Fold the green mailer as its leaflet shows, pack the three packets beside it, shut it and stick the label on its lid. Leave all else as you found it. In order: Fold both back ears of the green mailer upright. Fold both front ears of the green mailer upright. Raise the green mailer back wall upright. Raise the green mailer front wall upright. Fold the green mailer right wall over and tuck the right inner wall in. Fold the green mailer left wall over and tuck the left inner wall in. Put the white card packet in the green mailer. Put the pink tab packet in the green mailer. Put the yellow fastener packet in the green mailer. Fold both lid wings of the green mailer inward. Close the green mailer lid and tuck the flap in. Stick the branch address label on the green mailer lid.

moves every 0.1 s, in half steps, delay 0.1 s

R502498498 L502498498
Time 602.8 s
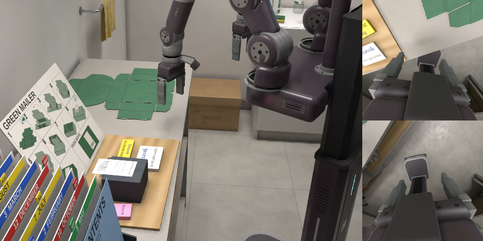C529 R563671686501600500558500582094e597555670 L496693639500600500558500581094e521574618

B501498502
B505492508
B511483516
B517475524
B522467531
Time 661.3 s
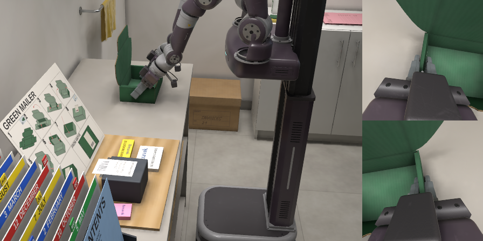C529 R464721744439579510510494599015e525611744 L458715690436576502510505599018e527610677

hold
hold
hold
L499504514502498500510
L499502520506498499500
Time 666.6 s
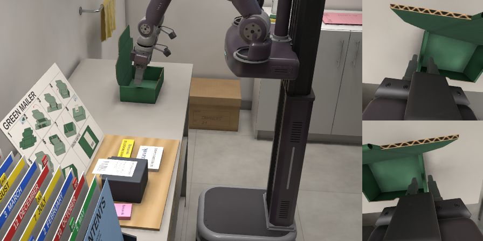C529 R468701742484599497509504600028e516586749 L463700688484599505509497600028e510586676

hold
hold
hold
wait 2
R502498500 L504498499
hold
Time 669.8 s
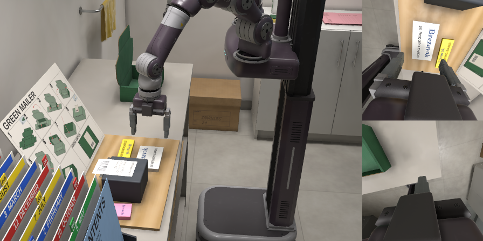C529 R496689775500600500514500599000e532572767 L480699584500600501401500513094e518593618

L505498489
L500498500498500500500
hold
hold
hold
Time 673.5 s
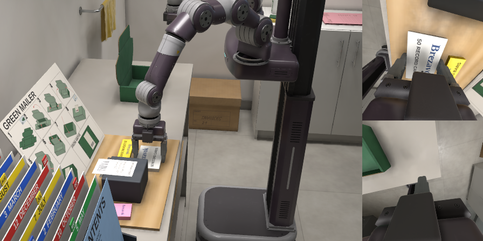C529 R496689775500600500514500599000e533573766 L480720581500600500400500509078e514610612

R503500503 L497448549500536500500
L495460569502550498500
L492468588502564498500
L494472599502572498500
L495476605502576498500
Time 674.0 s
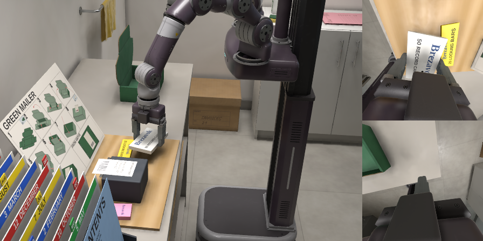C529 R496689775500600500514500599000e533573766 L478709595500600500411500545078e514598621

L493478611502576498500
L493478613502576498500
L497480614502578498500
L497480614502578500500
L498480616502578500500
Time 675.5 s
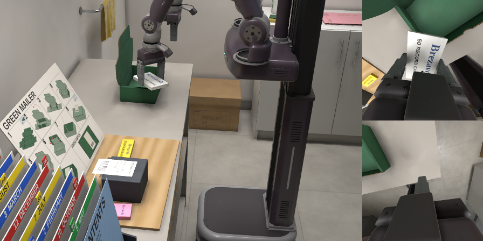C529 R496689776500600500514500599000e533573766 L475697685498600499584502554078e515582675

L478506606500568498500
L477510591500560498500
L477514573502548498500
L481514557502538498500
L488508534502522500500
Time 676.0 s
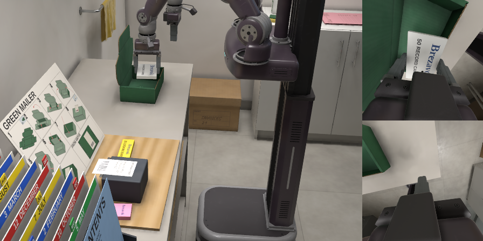C529 R496689776500600500514500599000e533573766 L470699711500600499600500499078e512590689

hold
L500498500
hold
hold
hold
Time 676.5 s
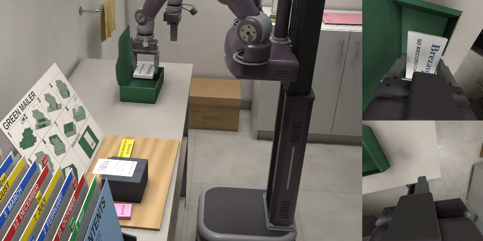C529 R496689776500600500514500599000e533573766 L468701715500600500599500489078e511593692

hold
L500498498
L501500496
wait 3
L492532498
L486566499
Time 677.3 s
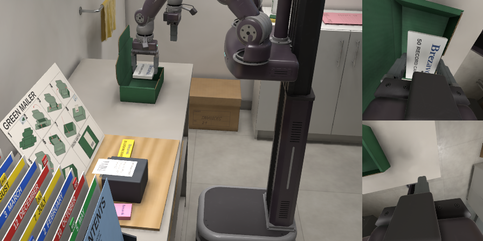C529 R496689776500600500514500599000e533573766 L468701715500600500599500489078e511593691

L486584499
L488580499
L496558499
L500532500500500502510
L502512498500500500509
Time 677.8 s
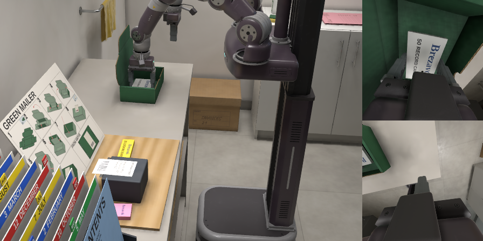C529 R496689776500600500514500599000e533573766 L465720715500600500599500489078e504607694

L502504498
hold
hold
hold
hold
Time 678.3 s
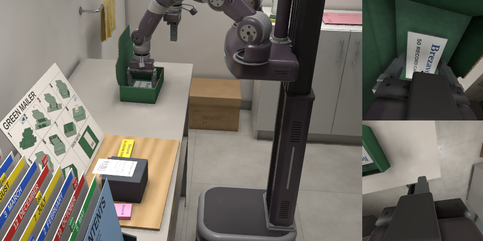C529 R496689776500600500514500599000e533573766 L465722715500600500599500489087e503609694

L502460498
L502424498
L505416495
L511428488500498500500
L518444475502494500500
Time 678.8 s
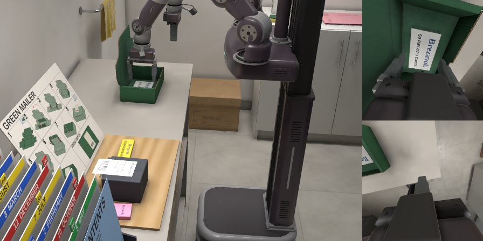C529 R496689776500600499514500599000e533573766 L465708715500600500599500489087e506600693

L526458459502492500500
L530466439500488500500
L530472421500482498496
L523478399500476492500
L514484382499472485500
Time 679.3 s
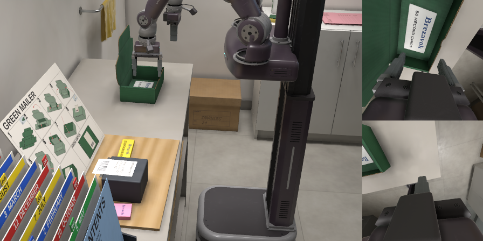C529 R496689776500600499514501599000e533573766 L471698700500600502600500501083e512588684

L506490374499468487497
L500494371500464492500
L495498370498460498500
L488500372495456503500
L479504374495454505500
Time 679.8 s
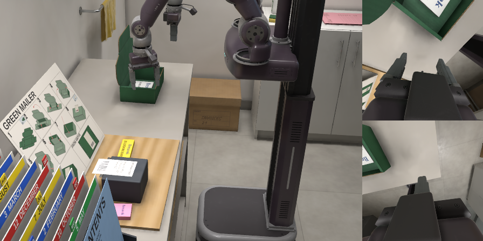C529 R496689776500600499514500599000e533573766 L471697667506600503594493533080e511585665

L474508377495454505500
L474508388495458505500
L475506400495462505500
L482506418495468505500
L486504435495476503500
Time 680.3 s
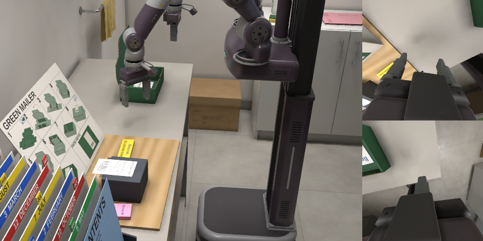C529 R496689776500600500514500599000e533573766 L464699638501600502576498566080e509588649

L492502461496486501500
L497500485498494502500
hold
hold
hold
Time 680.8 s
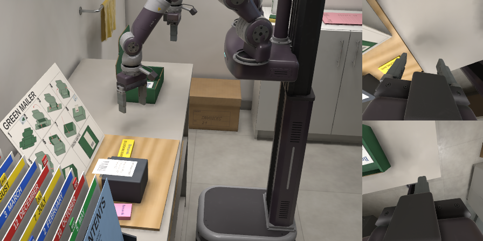C529 R496689776500600500514500599000e533573766 L462699631500600500569500572080e508590644

hold
hold
L503498503
hold
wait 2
B500503500
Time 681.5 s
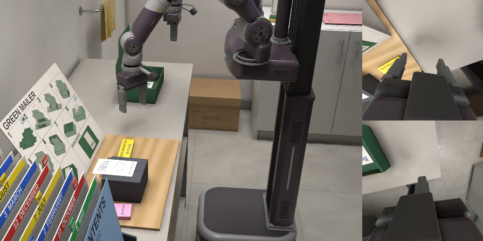C529 R496689776500600500514500599000e533573766 L462699632500600500569500572080e508590644

B501513500
B503527500
B504540500
B504550500
R502496492502500500500 B505558500
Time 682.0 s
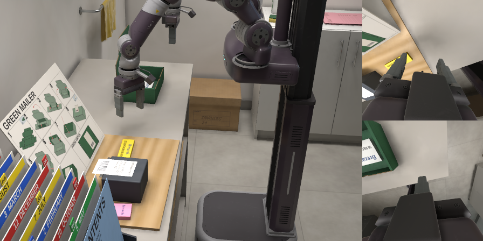C529 R494689764500600499514501599000e532573756 L460699620500600500569500572080e507590634

B505563501
B505563501
B505559500
R502500502 B505552500
B504543500
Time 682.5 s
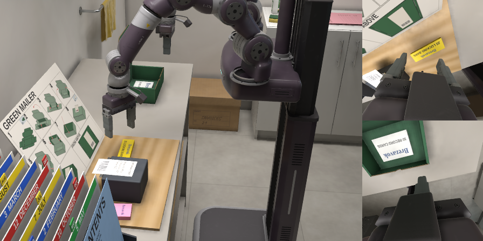C529 R489689731500600500514500599000e527573725 L456699587500600500569500572080e502590603

B503531500
B502517500
hold
hold
hold
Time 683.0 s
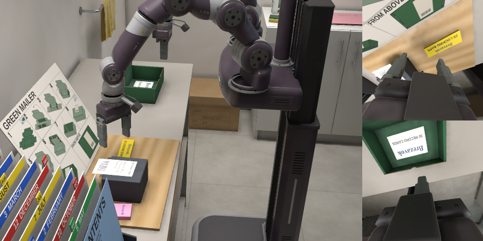C529 R487689720500600500514500599000e525573711 L454699576500600500569500572080e500590589

hold
hold
hold
hold
hold
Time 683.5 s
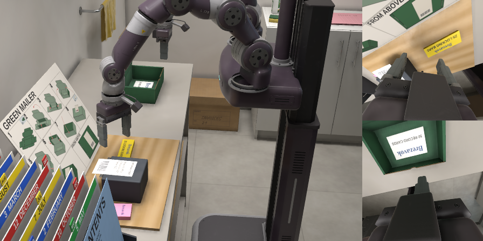C529 R487689720500600500514500599000e525573711 L454699576500600500569500572080e500590589

L500484482500492502500
L499474457500484502500
L501472433500478502500
L504478419500474502500
L509486406500468502500
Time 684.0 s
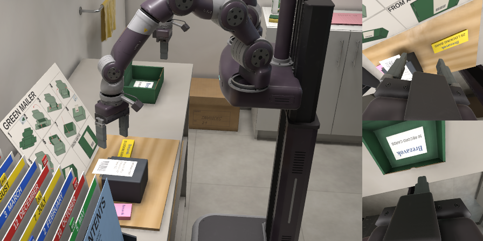C529 R487689720500600500514500599000e525573711 L453695566498600500560501580080e502589585

L514492394501464504500
L515496389503462505500
L515498387503460507500
L515500389500462508500
L516502393500464508500
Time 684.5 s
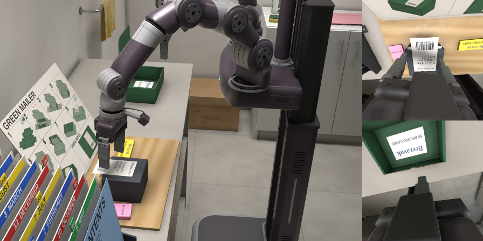C529 R487689720500600500514500599000e525573711 L456694537494600502530500595080e505593570

L514508403502466511500
L511514416502470511500
L509518434500476508500
L505520450498480508500
L504514472
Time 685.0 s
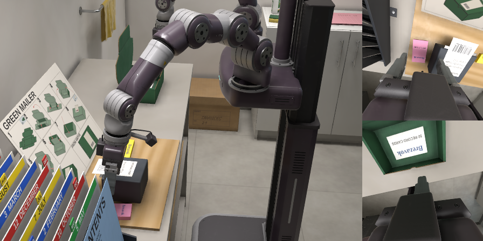C529 R487689720500600500514500599000e525573711 L459697515486599501503499600080e509602556

L502504490
hold
hold
hold
L502498502500498500500
hold
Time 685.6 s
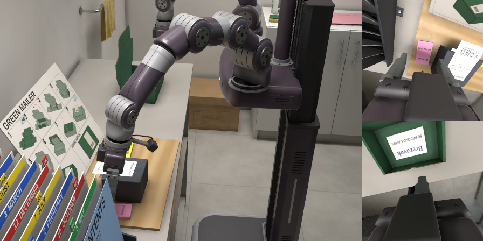C529 R487689720500600500514500599000e525573711 L459699512484599500500500600080e509605554

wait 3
L503496503
hold
hold
L502496502
hold
hold
L497522503502500500496
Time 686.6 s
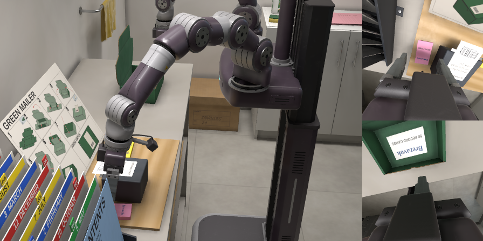C529 R487689720500600500514500599000e525573711 L459699513485599500499500600080e509604555

L493548505506500501500
L491562504508500502496
L493558505506500501500
L497552505504500501496
L501544506
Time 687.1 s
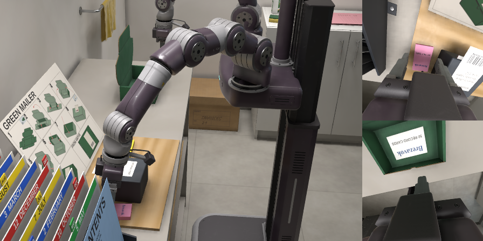C529 R487689720500600500514500599000e525573711 L457709513484599504499496600072e507614552

L503530505
L501518504498500500496
L500508502
L502502500500500502496
hold
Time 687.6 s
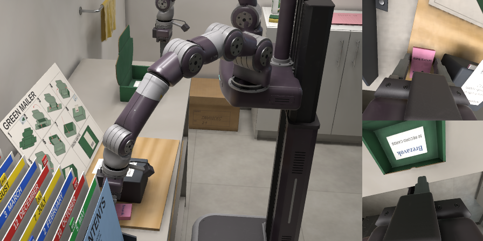C529 R487689720500600500514500599000e525573711 L456718514485599505500495600064e505621551

L503498503500500500496
L502496502
L500496502500500500496
hold
L502492500
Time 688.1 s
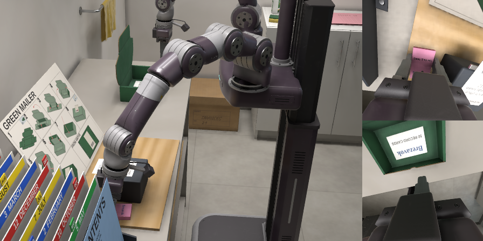C529 R487689720500600500514500599000e525573711 L456718514484599505500495600054e505621551

L505460495498500502500
L507426489494498501496
L510406484490496500500
L513404489490494498500
L513414513493492496500
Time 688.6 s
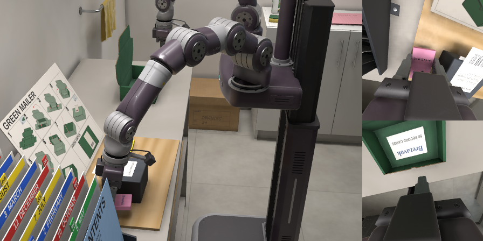C529 R487689720500600500514500599000e525573711 L457706512484599501498499600054e508611553

L514426546495488493500
L514446583498484491500
L513462607502482490500
L512480622504478491500
L512494628506476493500
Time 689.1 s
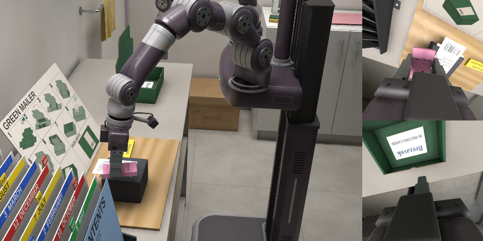C529 R487689720500600500514500599000e524573711 L460690525489599495486504599054e510592565

L510504629505476495500
L508508629505478495500
L508512629505478495500
L508514629505476495500
L506518626507476495500
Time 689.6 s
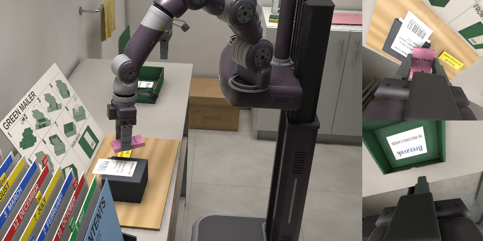C529 R487689720500600500514500599000e524573711 L463691558495600496466502594054e509583582

L506522620507478497500
L506524608505480497500
L507524596505482497500
L504520581505484497500
L504516564502488498500
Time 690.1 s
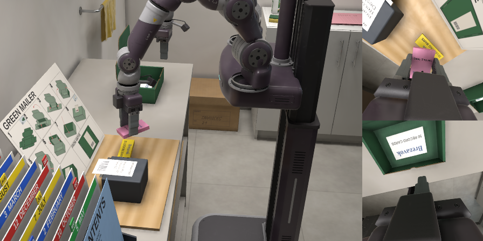C529 R487689720500600500514500599000e525573711 L464696588499600498448501585054e506583596

L503508540502492498500
hold
hold
L502500498
hold
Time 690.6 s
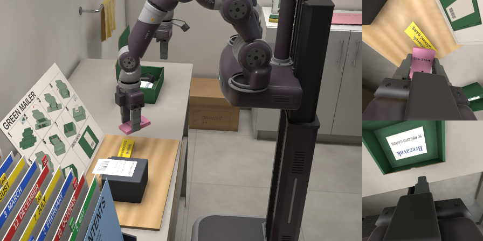C529 R487689720500600500514500599000e525573711 L464699597500600500443500582054e505584600

hold
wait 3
L502500498
hold
hold
hold
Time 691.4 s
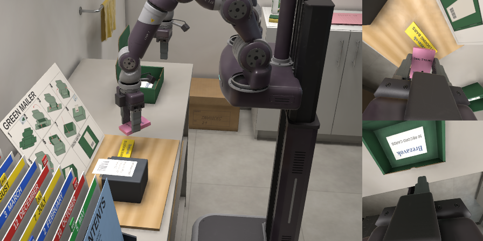C529 R487689720500600500514500599000e525573711 L464699596500600500443500582054e504584600

B500497500
B500487498
B500472496
B500458494
B501448493
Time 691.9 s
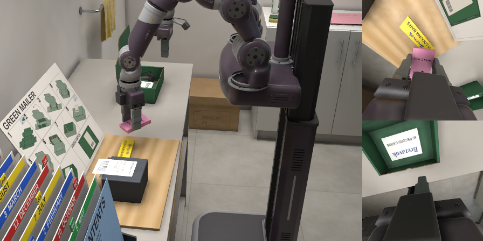C529 R488689727500600501515499599000e525573717 L464699603500600501443499582054e505584606

B501441491
B500438491
B500440491
B500446493
B500455494
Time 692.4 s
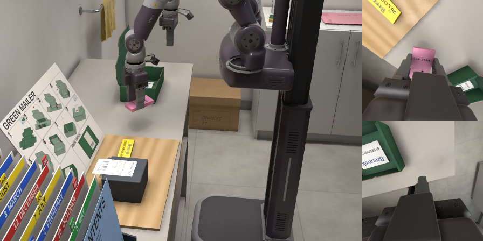C529 R493689763500600500518500598000e529573748 L465699640500600500446500584054e505584638

B500467495
B501481497
hold
hold
hold
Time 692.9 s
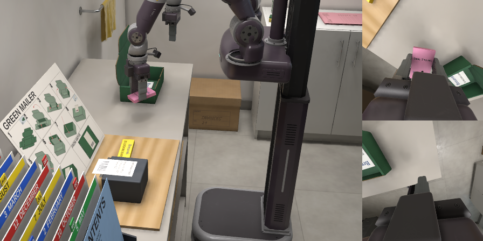C529 R495689776500600500519500598000e531573764 L465699653500600500447500585054e506584654

hold
hold
hold
hold
hold
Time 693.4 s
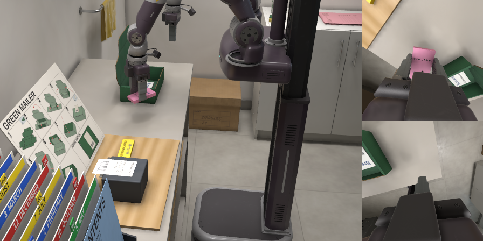C529 R495689775500600500519500598000e531573764 L465699653500600500447500585054e506584654

L505496522500508502500
L507494549500516502500
L510490572499520504500
L510490582501524504500
L512490593503528507500
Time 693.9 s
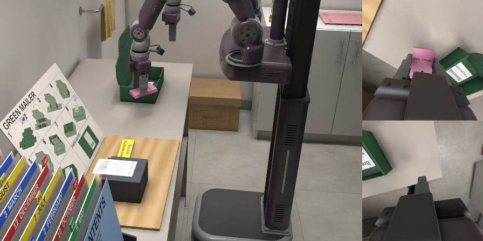C529 R495689775500600500519500598000e531573764 L467698664498600499457500590054e507583660

L512490601502532509500
L510490609502534509500
L507492612502534509500
L502494611504534509500
L496498608504532509500
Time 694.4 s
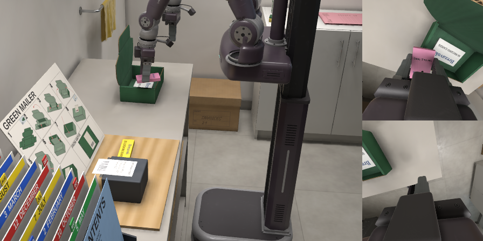C529 R495689775500600500519500598000e531573764 L469696691490600501485498599054e512581674

L489504594504528509500
L484510580503524507500
L483514566503522505500
L484516552503516503500
L491510529503510503500
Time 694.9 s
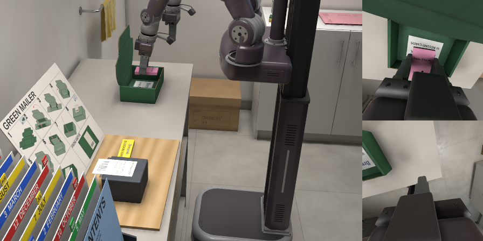C529 R495689775500600500519500598000e531573764 L466699714486599506508496600054e511586686

hold
hold
hold
L500498498
hold
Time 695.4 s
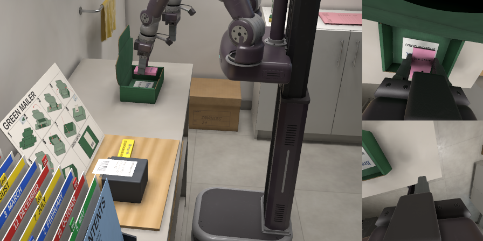C529 R495689775500600500519500598000e531573764 L465700716485599507511495599054e510588688

hold
hold
hold
L501498496
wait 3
L494526501
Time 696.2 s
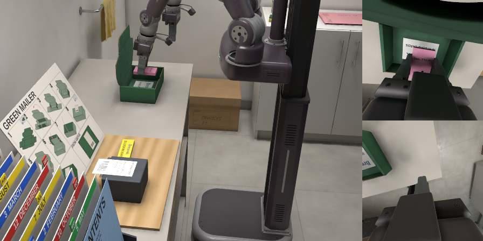C529 R495689775500600500519500598000e531573764 L465700716485599507511495599054e510588688

L486554499500502500500
L486568499
L490566500
L497548497
L501528496500500502510
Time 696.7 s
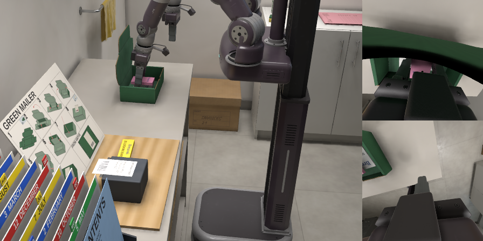C529 R494689775500600500519500598000e531573764 L462713716486599507512495599054e504598691

L502512498500500502509
hold
L500500498
hold
hold
